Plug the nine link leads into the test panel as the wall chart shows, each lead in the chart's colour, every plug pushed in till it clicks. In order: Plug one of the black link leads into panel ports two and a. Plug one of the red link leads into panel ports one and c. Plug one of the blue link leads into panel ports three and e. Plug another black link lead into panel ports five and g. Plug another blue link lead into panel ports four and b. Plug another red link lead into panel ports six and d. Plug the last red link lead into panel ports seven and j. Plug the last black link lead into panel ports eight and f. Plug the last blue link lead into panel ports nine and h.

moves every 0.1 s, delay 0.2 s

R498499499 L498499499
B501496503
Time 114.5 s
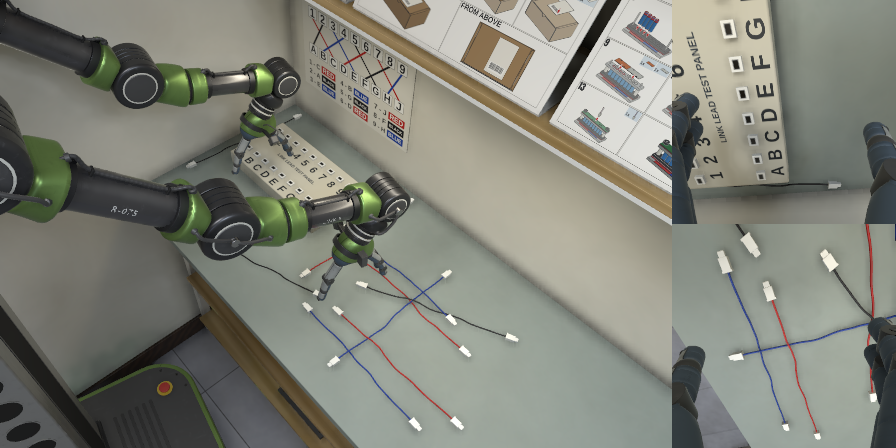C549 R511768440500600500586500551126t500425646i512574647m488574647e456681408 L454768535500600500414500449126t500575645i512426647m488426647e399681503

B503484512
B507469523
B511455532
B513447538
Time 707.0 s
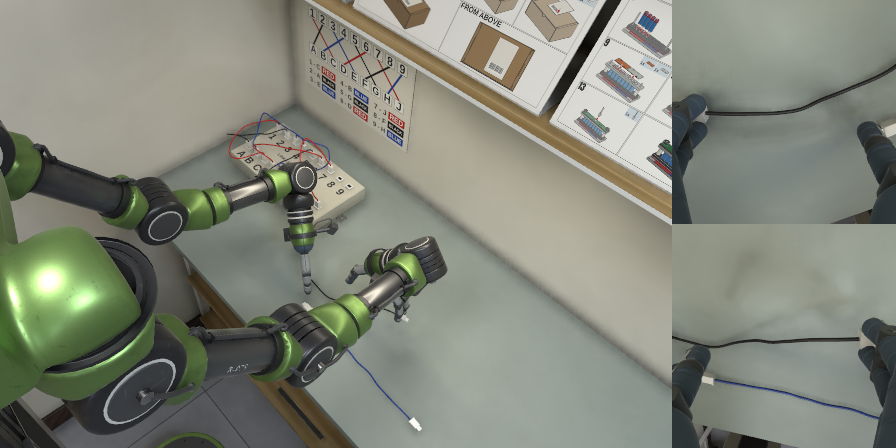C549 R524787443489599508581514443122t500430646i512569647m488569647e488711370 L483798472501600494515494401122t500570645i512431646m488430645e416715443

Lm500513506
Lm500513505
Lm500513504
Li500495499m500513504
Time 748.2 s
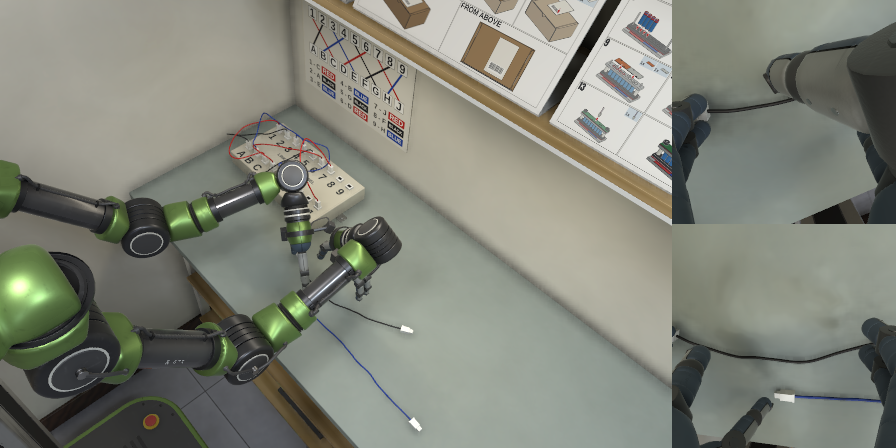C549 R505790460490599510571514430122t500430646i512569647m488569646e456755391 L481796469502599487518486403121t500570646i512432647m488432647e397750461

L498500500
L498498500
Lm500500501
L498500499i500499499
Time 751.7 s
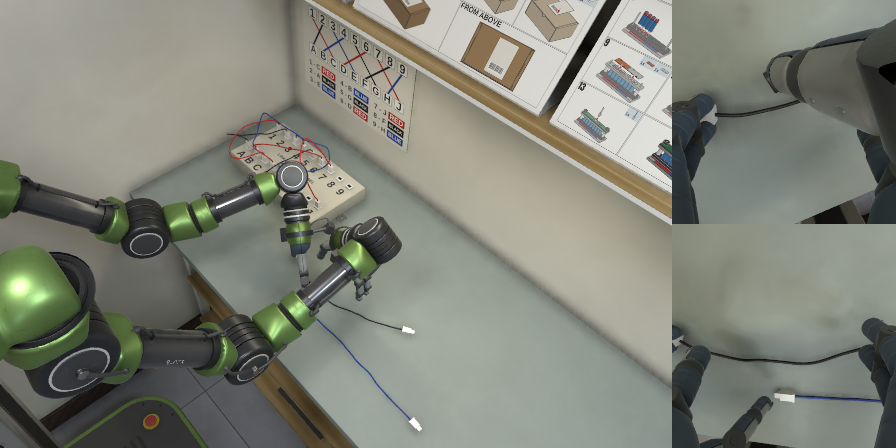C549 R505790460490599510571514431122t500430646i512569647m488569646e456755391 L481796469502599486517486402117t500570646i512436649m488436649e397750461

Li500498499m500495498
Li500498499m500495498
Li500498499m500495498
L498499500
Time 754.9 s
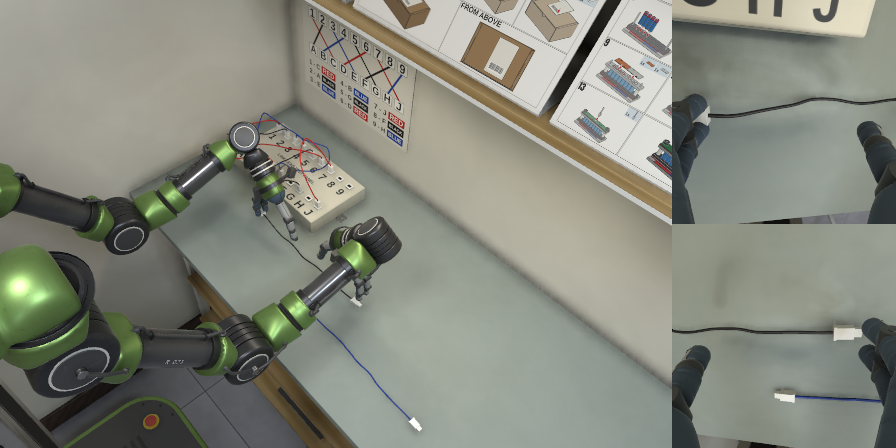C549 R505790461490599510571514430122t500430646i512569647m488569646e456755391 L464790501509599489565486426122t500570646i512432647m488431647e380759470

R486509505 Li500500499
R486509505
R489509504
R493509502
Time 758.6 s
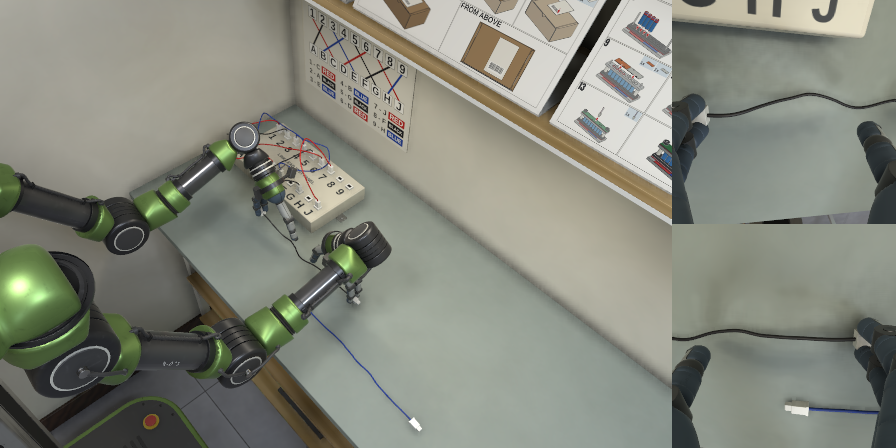C549 R501796462490599510571514430119t500430646i512566648m488566648e453757390 L464790501509599489565486425122t500570646i512430647m488431646e380759470

R498499500i500502499m500502499
hold
Ri500501499
Rm500501500 Lm500501501
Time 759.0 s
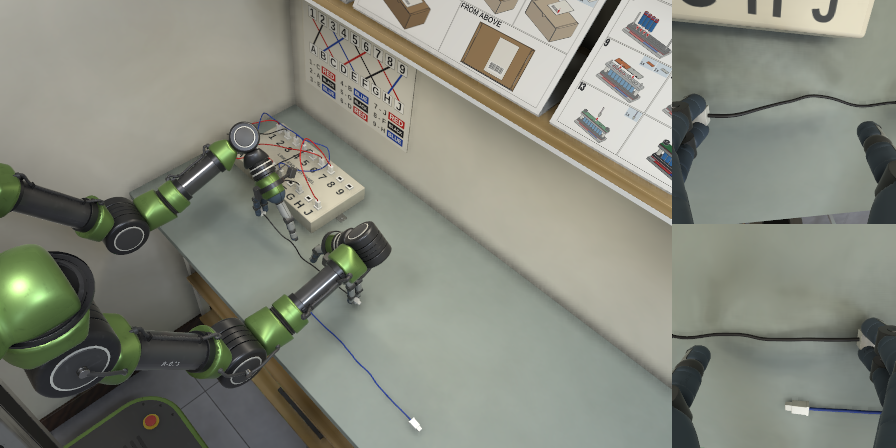C549 R501796463490599510571514430122t500430646i512569647m488569647e453757390 L464790501509599489565486425122t500570646i512431647m488431646e380759470

hold
hold
Li500501500
hold
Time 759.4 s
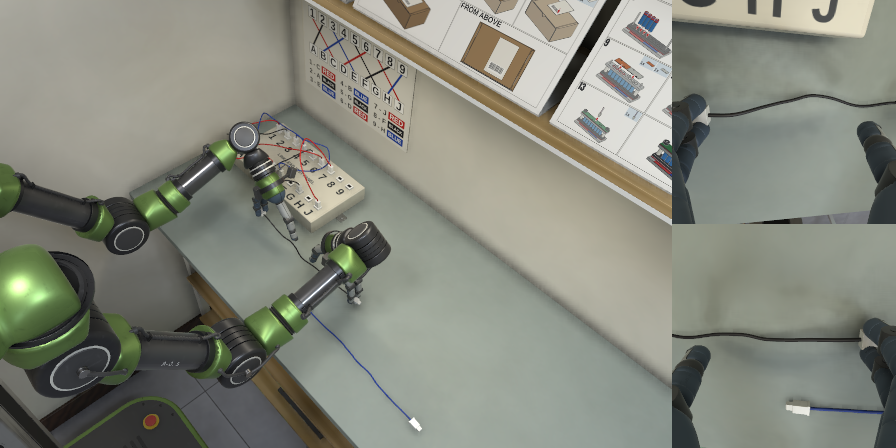C549 R501796463490599510571514430123t500430646i512570646m488570646e453757390 L464790501509599489565486425122t500570646i512431647m488431647e380759470

R499497499m500499500
R499491499i500500501 Lm500500499
R499485500i500499501
R498478502 Lm500499499
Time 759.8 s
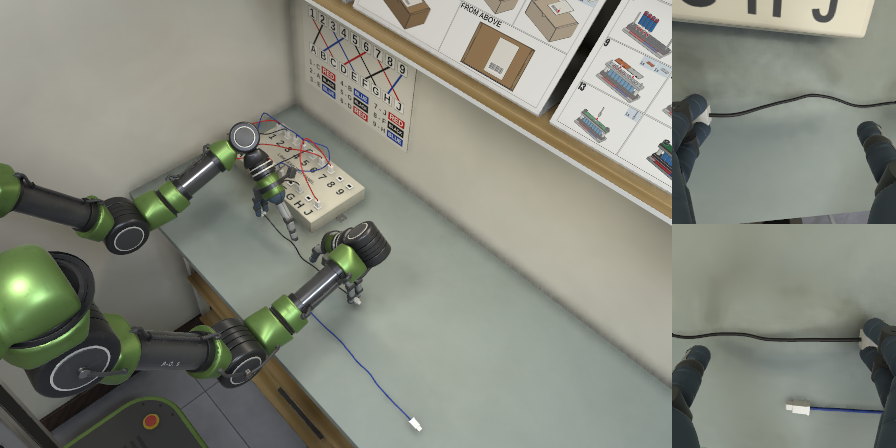C549 R501796463490599510571514430123t500430646i512570646m488570646e453757390 L464790501509599489565486425121t500570646i512432647m488432647e380759470

R497478502
R497484502
hold
R498497500 Li500500501
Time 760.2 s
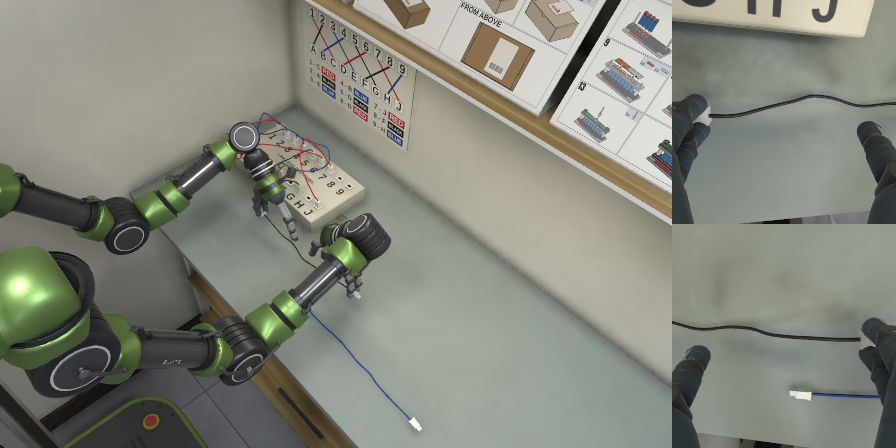C549 R500789463490599510571514430122t500430646i512569647m488569646e453757391 L464790501509599489565486425121t500570646i512432647m488432646e380759470

Lm500499500
R499499499
hold
R499498499501501499500m500499501 L499498500501500499500
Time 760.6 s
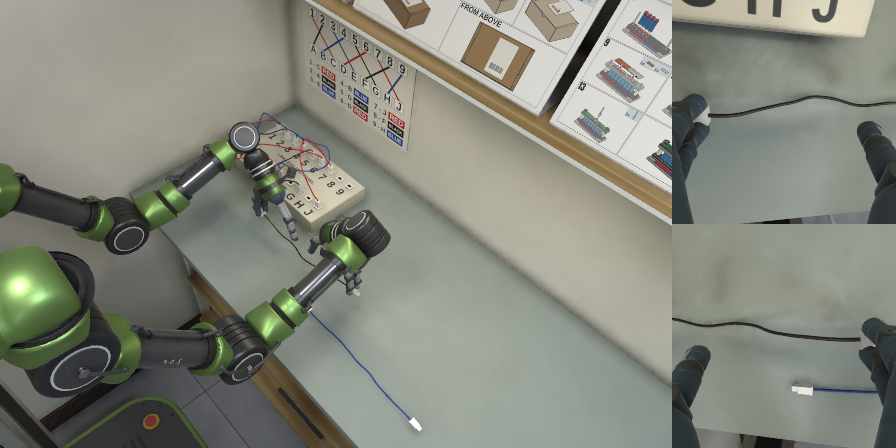C549 R500788463490599510571514430122t500430646i512569647m488569646e454756392 L464790501509599489565486425122t500570646i512431647m488431646e380759470

R501490501503505496500 L500489501502496497500
R502481503505510493500 L500480503504491494500i500500499
R503473506507519492500 L501471505505483491500
R502470508508526492500 L502468507505477489500
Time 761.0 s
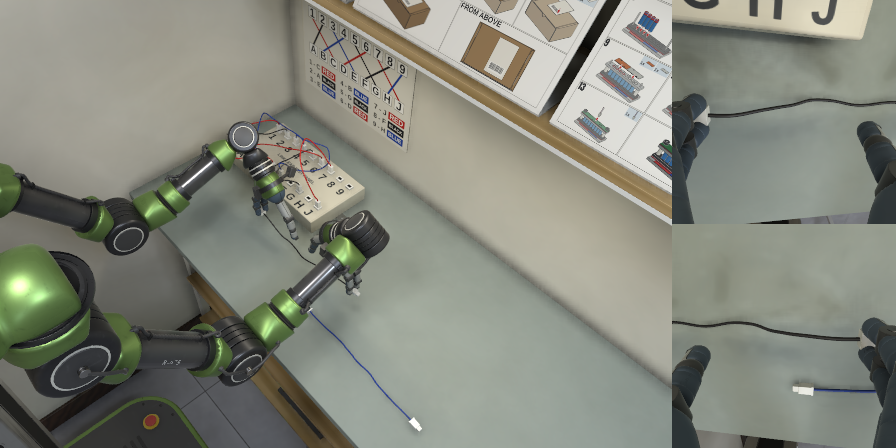C549 R500787464492599511569514429122t500430646i512569647m488569647e453757391 L465789502511599491566486427122t500570646i512431647m488431647e380759470

R502474509509531495500 L501471509503472489500
R501478509510533498500 L501476510500470490500
R501485507511534501500i500500499m500500499 L498483511497469490500
R500489505512533503500 L496487511495469490500
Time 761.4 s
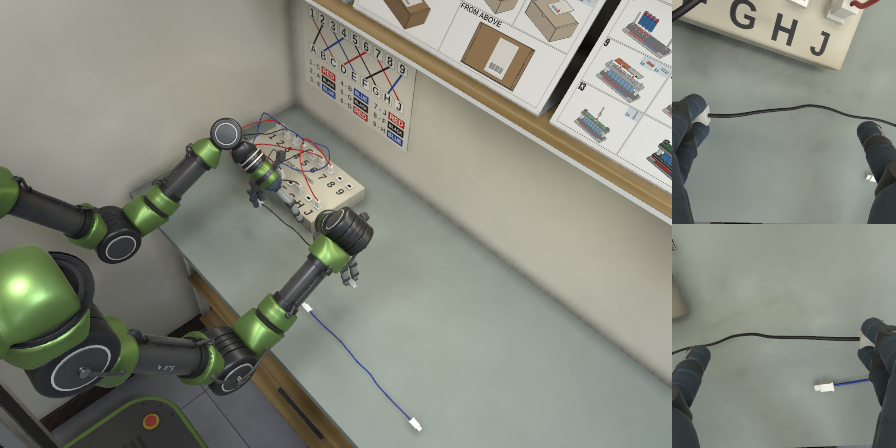C549 R502778466505598520547516413122t500430646i512569647m488569647e448761388 L466780504523597500581481445122t500570646i512431646m488431647e376763467

R499492502513533505500 L493490512493469489500
R497493500514532506500 L491491512492470488500
R495494497516531507500m500501500 L488492512492471487500
R494494496517529507500 L485492510492472486500
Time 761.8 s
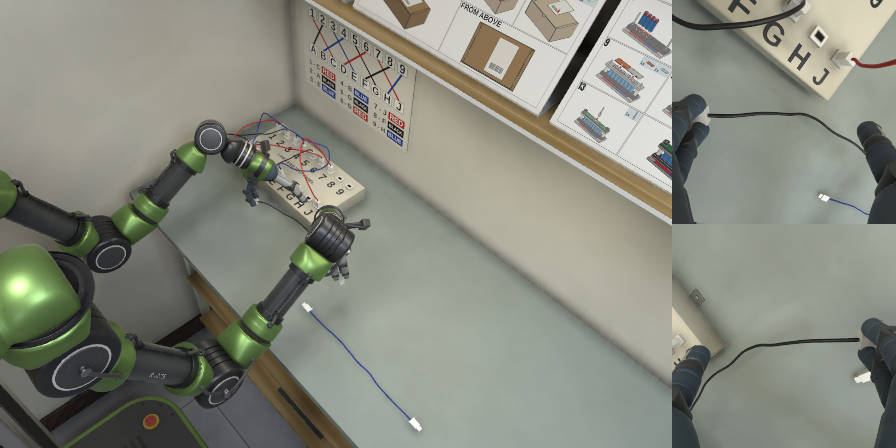C549 R502775468510595530511529405122t500430646i512568646m488569646e442765384 L465775508533594504592468477122t500570646i512431646m488431647e370766463

R492493495517524506500 L484490508493475487500i500501501
R491492495515519504500 L485490506494480488500
R493493496510512503500 L490492504497488492500
Ri500500501
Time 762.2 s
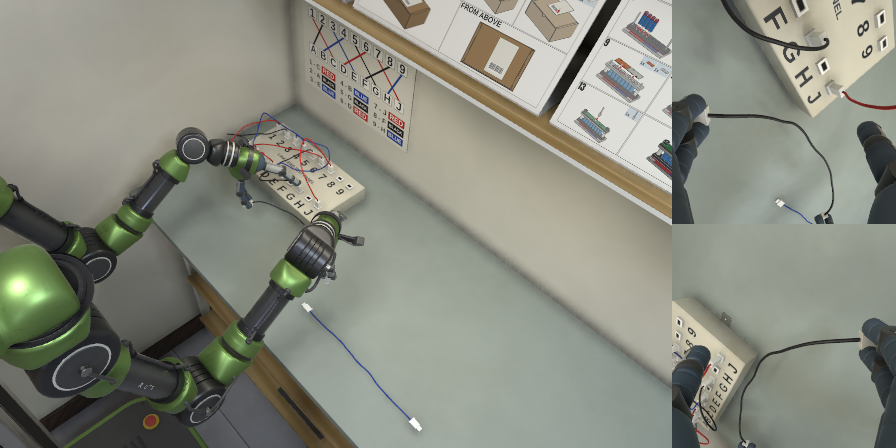C549 R500773468514589543479545413122t500430646i512569646m488569646e434770377 L461772512545589508588454509122t500570646i512431647m488431647e362771458

L498498500500498498500
Ri500500501 Lm500501500
L500499499
hold
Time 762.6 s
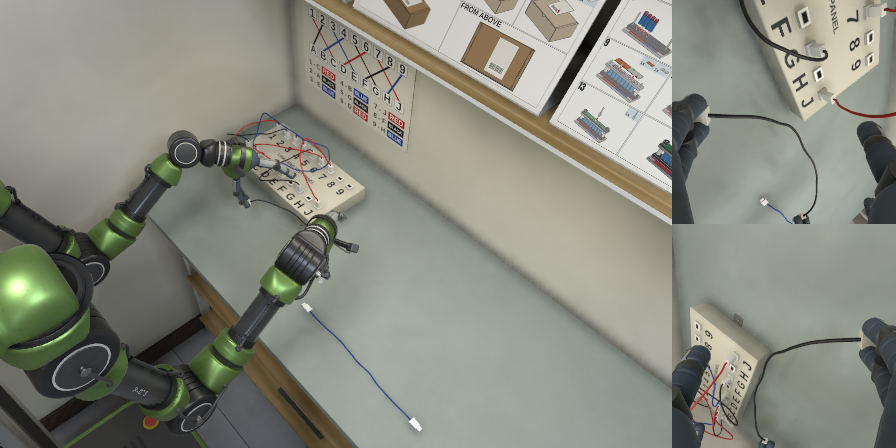C549 R499771467516586548472550418122t500430646i512569647m488569646e430772374 L459771513549586510585450517122t500570646i512431647m488431647e358772455

hold
R499498499t500502500i500501500m500499500 L498499500t500499499i500499499
R500497499t500511500 L498498500t500490499
Rt500504501i500497501m500496501 Lt500489500
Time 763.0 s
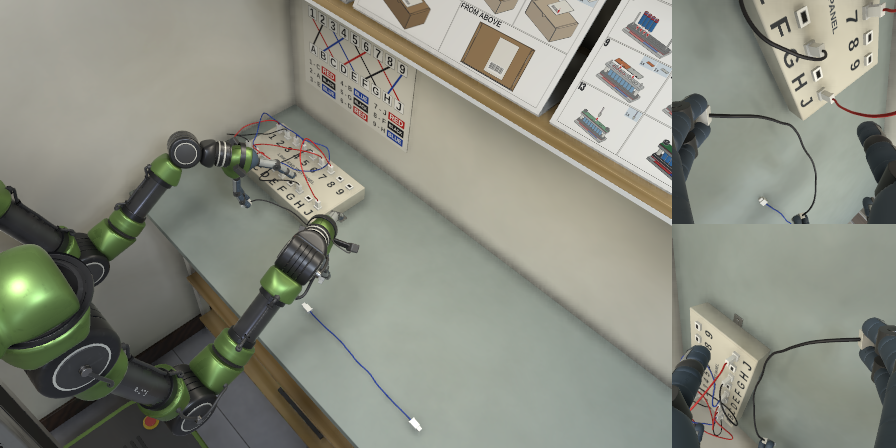C549 R499771467516586548472550418122t500430646i512569647m488569646e430772374 L459771513550586510585449517121t500570646i512432647m488432647e358772455

R500497499t500514503i500487503m500487503 L498498500t500494503i500506502m500507502
Rt500525504i500476504m500476504 L499498500t500484504i500517504m500518503
R499498499t500536501i500470503m500469503 L499497500t500471502i500528504m500529503
Rt500529500 Lt500467500i500528502m500529502
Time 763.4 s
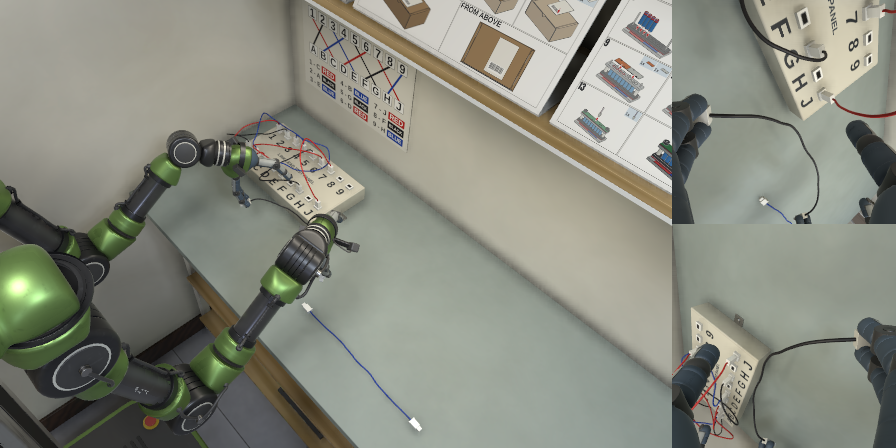C549 R499771467516586548472550418105t500440648i512563649m488563648e430772374 L459771513550586510585449517110t500561647i512434647m488434647e358772455

Rt500524494i500479497m500478497 Lt500473496i500525498m500525498
Rt500488496i500502495m500503496 L499499499t500521497i500487496m500486497
Rt500474498i500517495m500517496 Li500476495m500476496
Rt500467499i500531495m500531496 Li500471495m500470495
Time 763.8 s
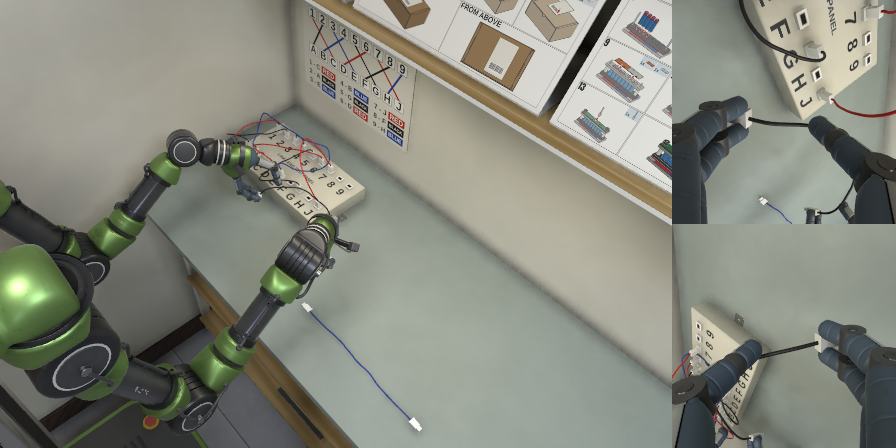C549 R499770467516586548472550418040t500476647i512533650m488533649e430772374 L459770513550586510585449517045t500527647i512465649m488466649e358772455

Ri500528495m500528495 Lt500512498i500481495m500480495
Rt500500499i500509497m500509497 Lt500498499i500495498m500494498
R500498499t500507500i500499499m500498499 Lt500497499i500503501m500503501
Ri500492501m500491501 L500498499t500492500i500514503m500514503
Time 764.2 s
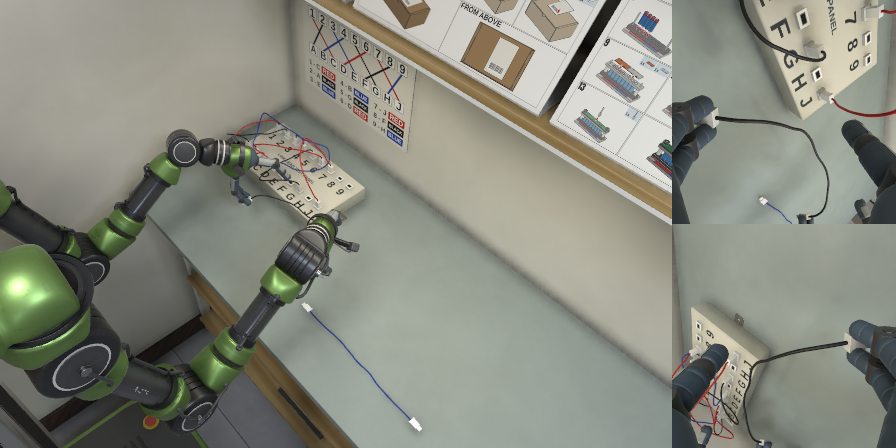C549 R499770467516586548472550418101t500444645i512562644m488562644e430772374 L458770513550586510585449517105t500557646i512436644m488436644e358772455

R500497499i500491501m500491501 Lt500480500i500524503m500523503
Ri500491502m500491502 L500497499t500468497i500531501m500531501
R499497500i500491502m500491502 Lt500469495i500528499m500527499
Ri500493502m500492502 L499498500t500510500i500498499m500497499
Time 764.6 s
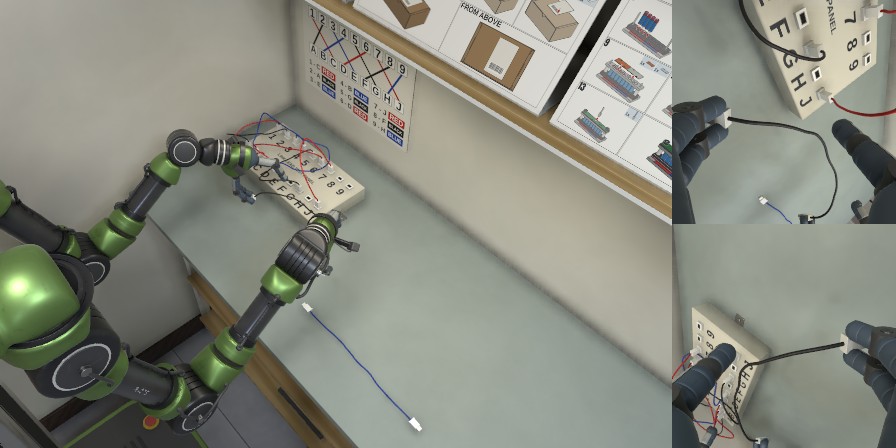C549 R499770467516586548472550418085t500452646i512554644m488554645e430772374 L459770513550586510585449517075t500544646i512451647m488451647e358772455

Ri500494501m500494501 L499498500i500487500m500486500
Ri500496501m500496501 Li500481499m500481499
Li500487499m500487499
Li500492499m500492499
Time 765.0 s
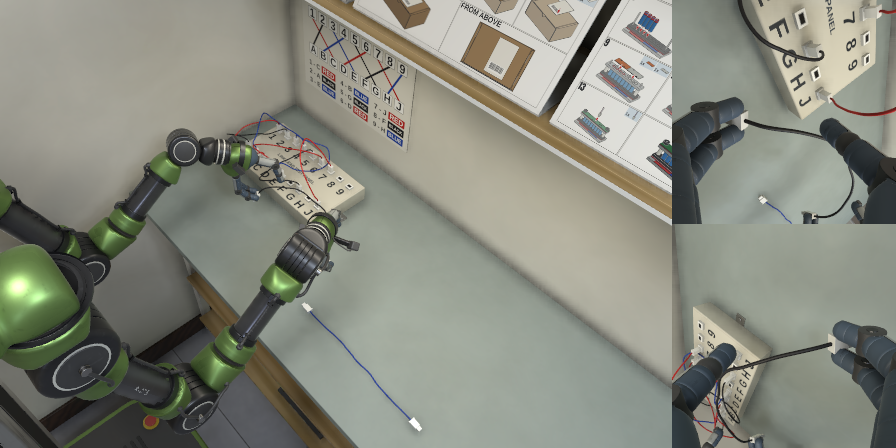C549 R499769467516586548472550418077t500452646i512546646m488546647e430772374 L459770513550586510585449517068t500542646i512457647m488457647e358772456

hold
Rm500501500 Li500499500m500499500
Rt500504500m500500499 Lt500496500i500499500m500499500
R499499499t500506500 L499499499t500494500i500501501m500501501
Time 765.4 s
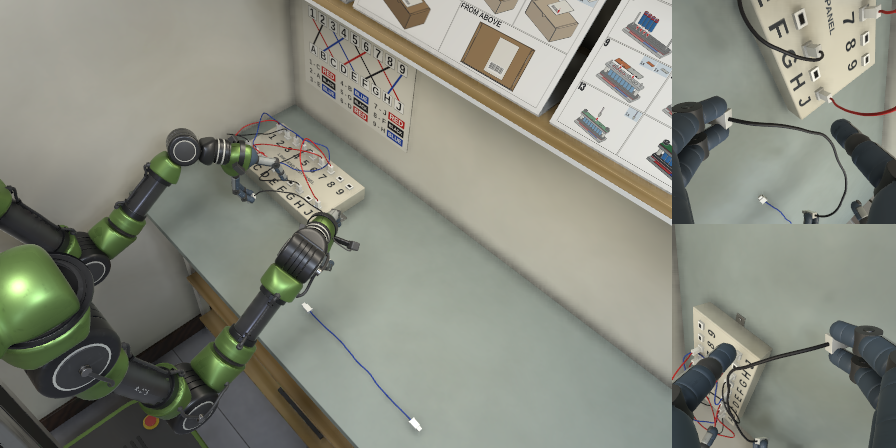C549 R499769467516586548472550418075t500452646i512544647m488544647e430772374 L459769513550586510585449517083t500547646i512447646m488447646e358772456

Rt500509499i500493499m500493499 Lt500491499i500509501m500509501
R499498499t500520497i500483498m500484499 Lt500481497i500519500m500519500
Rt500530492i500474495m500474496 Lt500470493i500529498m500528498
Rt500527493i500478496m500478496 Lt500471492i500526497m500526497
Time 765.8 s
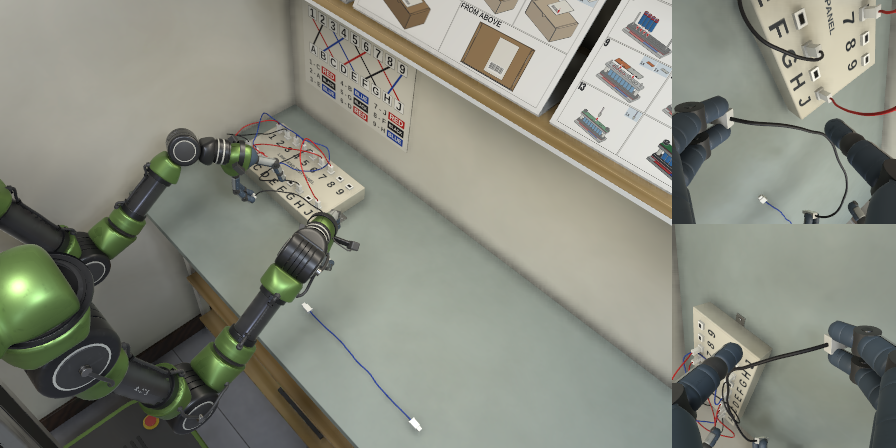C549 R499769467516586548472550418065t500459645i512541647m488542646e430772374 L459769513550586510585449517073t500541645i512451647m488451647e358772456

Rt500490502i500507501m500506501 Lt500509502i500501500m500501500
Ri500517504m500517504 Li500491501m500491501
Ri500521504m500521504 Li500486502m500486502
Ri500515501m500514501 Li500491501m500490501
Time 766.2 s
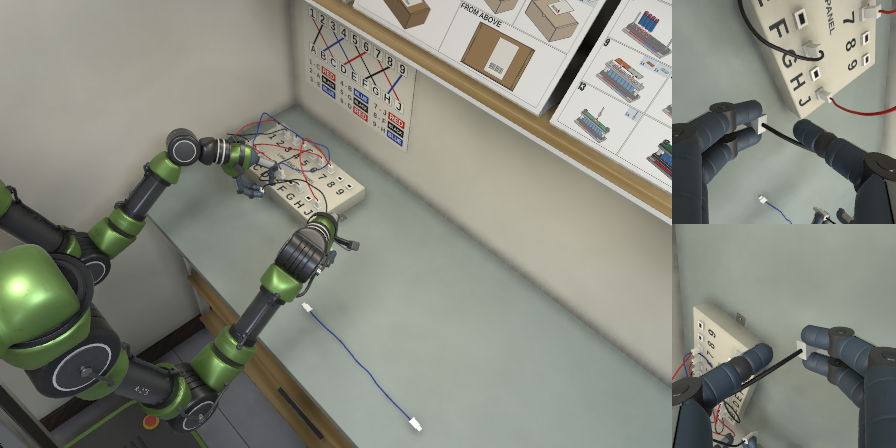C549 R499769467516586548472550418032t500477642i512526645m488526645e430772374 L459769513550586510585449517033t500522642i512472646m488472645e358772456

Rm500509500 Li500494501
Rm500504500 Li500497500
Ri500501500m500501500 Li500499500m500499500
Ri500498500m500498500 Li500501499
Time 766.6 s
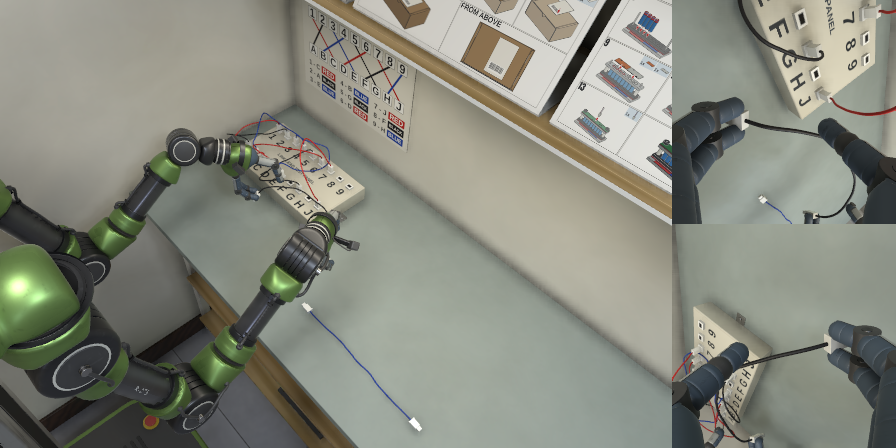C549 R499769467516586548472550418065t500462645i512544647m488544647e430772374 L459769513550586510585449517060t500537645i512460647m488460647e358772456

Ri500496500m500496500 Li500502499m500501500
Ri500495500m500495500 Li500503500m500502500
Ri500495499m500494499 Li500503500m500503500
Ri500495499m500495499 Li500503500m500503500
